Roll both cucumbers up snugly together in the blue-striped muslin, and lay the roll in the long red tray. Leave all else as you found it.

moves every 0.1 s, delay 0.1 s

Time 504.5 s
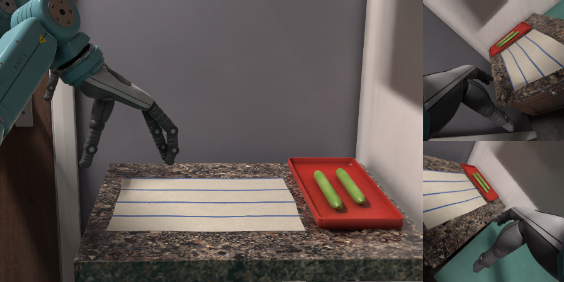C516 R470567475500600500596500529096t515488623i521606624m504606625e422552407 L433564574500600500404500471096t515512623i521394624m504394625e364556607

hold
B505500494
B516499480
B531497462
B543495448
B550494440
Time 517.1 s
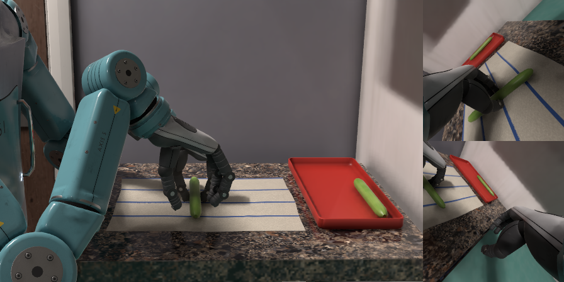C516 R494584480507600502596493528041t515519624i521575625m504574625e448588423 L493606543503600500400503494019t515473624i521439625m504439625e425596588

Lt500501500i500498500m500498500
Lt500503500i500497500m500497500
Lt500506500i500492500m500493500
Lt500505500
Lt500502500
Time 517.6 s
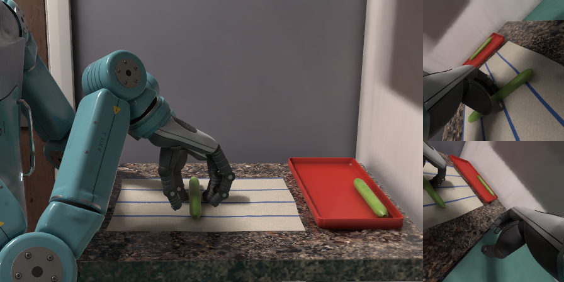C516 R494584480506600502596493528041t515519624i521575625m504574625e448588423 L494606543503600500400503494029t515477624i521433626m504433625e425596588

Lt500499500m500498500
hold
L500499500
hold
hold
L500494500
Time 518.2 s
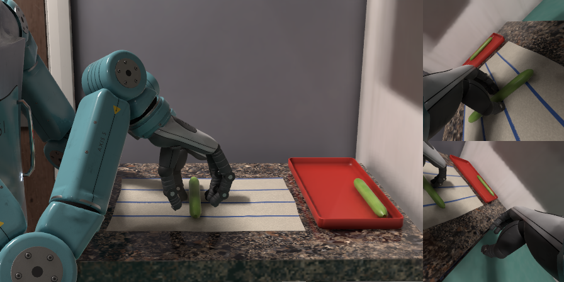C516 R494584480506600502596493528041t515519624i521575625m504574625e448588423 L493606543503600500400503494032t515477624i521430626m504430625e426596588

L500484500
L504473500
L509465500500500499500
L519467500500500497500
L531476500501500495500
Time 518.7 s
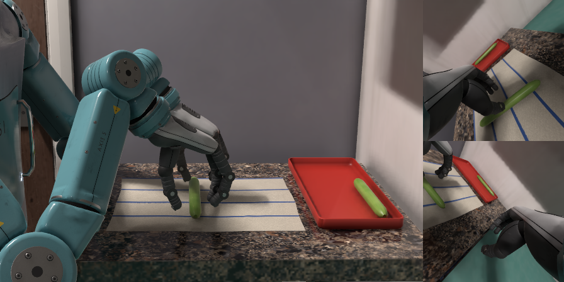C516 R494584480507600502596493528041t515519624i521575625m504574625e448588423 L496594543505600500400505494032t515477624i521430626m504430625e433594586

L542487500501500493500
L549493500500500491500
L552497500500500491500
L553499500500500492500
L553501499500500493500
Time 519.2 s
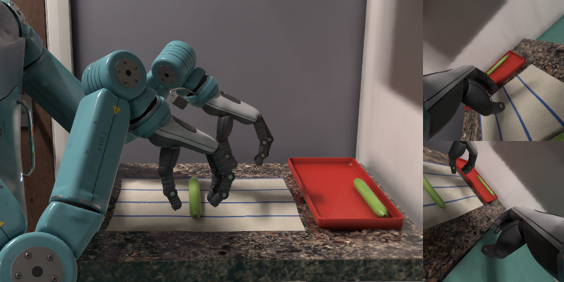C516 R494584480507600502596493528041t515519624i521575625m504574625e448588423 L520588543517599501402517494032t515477624i521430626m504430625e443588582

L553503499500500494500e519486492
L553506499501500495500
L553508500501500496500
L553510500500500497500e523477489
L552511500e525472490
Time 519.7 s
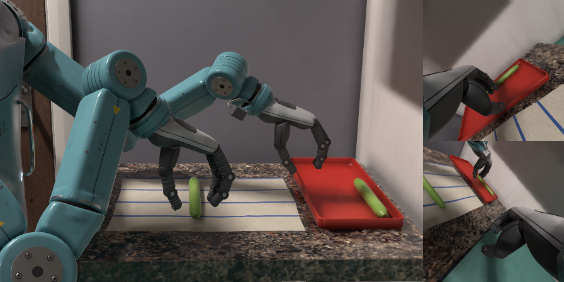C516 R494584480507600502596493528041t515519624i521575625m504574625e448588423 L547591542524597501403524495032t515477624i521430626m504430625e454580576

L551512501e524470484
L550513500e524468475
L541511499500500498500e520469473
L530508499e515473477
L517505500
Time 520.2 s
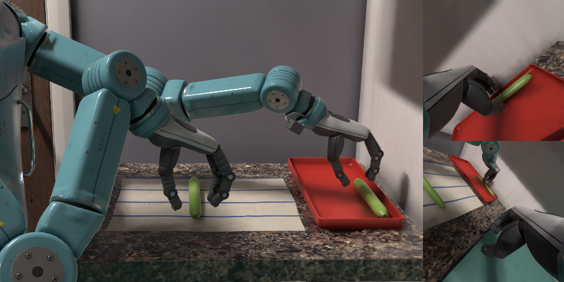C516 R494584480507600502596493528041t515519624i521575625m504574625e448588423 L571596541525597501403525494032t515477624i521430626m504430625e467564566

L507503501
hold
hold
hold
L500507500
L500513501
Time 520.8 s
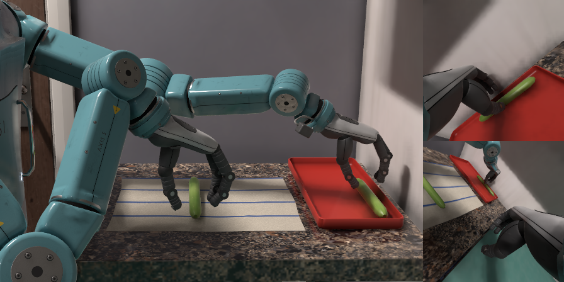C516 R494584480507600502596493528041t515519624i521575625m504574625e448588423 L574597542526597501404526494032t515477624i521430626m504430625e469559563

L500515500
L500513500
L499510500
L498508500500500501500
L497504500
